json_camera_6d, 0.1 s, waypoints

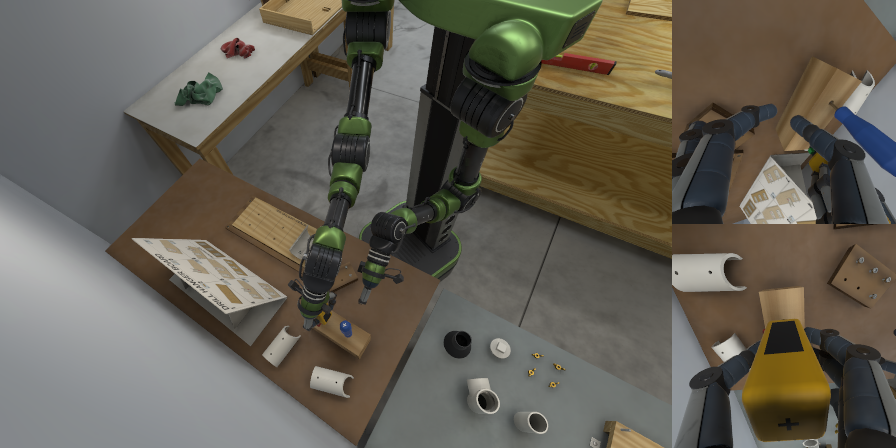R -41 253 909, 12 50 86, 54 -76 37, 35, tips 0 -25 144, 12 27 146, -12 27 146. L 80 214 959, -20 73 66, -26 61 -75, 51, tips 0 16 146, 12 -16 147, -12 -89 139. Base. Camera 1907, -11 -50 -86
{"right": {"position": [-0.041, 0.253, 0.909], "rotation": [-0.833, -0.422, 0.358, 0.541, -0.757, 0.366], "gripper": 0.035, "thumb": [0.000, -0.025, 0.144], "index": [0.012, 0.027, 0.146], "middle": [-0.012, 0.027, 0.146]}, "left": {"position": [0.080, 0.214, 0.959], "rotation": [0.946, 0.318, -0.064, -0.256, 0.611, -0.749], "gripper": 0.051, "thumb": [0.000, 0.016, 0.146], "index": [0.012, -0.016, 0.147], "middle": [-0.012, -0.089, 0.139]}, "base": [0.000, 0.000, 0.000]}

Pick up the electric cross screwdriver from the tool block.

{"right": {"position": [-0.045, 0.238, 0.883], "rotation": [-0.827, -0.429, 0.363, 0.550, -0.751, 0.366], "gripper": 0.021, "thumb": [0.000, 0.006, 0.129], "index": [0.012, -0.002, 0.135], "middle": [-0.012, -0.003, 0.135]}, "left": {"position": [0.080, 0.213, 0.958], "rotation": [0.946, 0.318, -0.065, -0.256, 0.610, -0.750], "gripper": 0.052, "thumb": [0.000, 0.017, 0.146], "index": [0.012, -0.016, 0.147], "middle": [-0.012, -0.089, 0.139]}, "base": [0.000, 0.000, 0.000]}
